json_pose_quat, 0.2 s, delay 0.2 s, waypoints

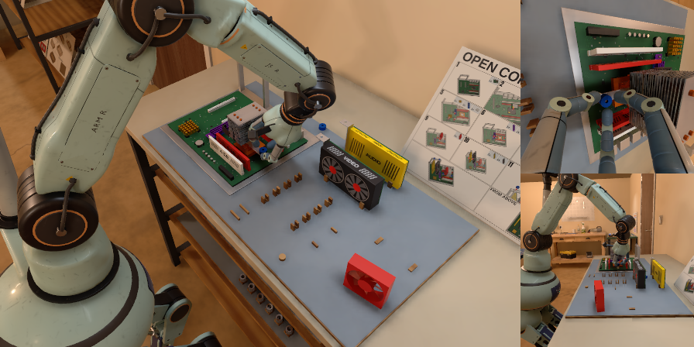R 417 4 60, -14 48 -87, 56 76 33, 24, tips 0 -20 147, 17 10 147, -18 10 147. Base. Camera -37 -581 726, 42 56 -71, 78 -63 -4
{"arm": {"position": [0.417, 0.004, 0.060], "rotation": [0.138, -0.267, -0.929, -0.217], "gripper": 0.024, "thumb": [0.000, -0.020, 0.147], "index": [0.017, 0.010, 0.147], "middle": [-0.018, 0.010, 0.147]}, "base": [0.000, 0.000, 0.000]}

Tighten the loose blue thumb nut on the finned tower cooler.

{"arm": {"position": [0.416, 0.007, 0.054], "rotation": [0.138, -0.268, -0.928, -0.217], "middle": [-0.019, 0.011, 0.147]}}
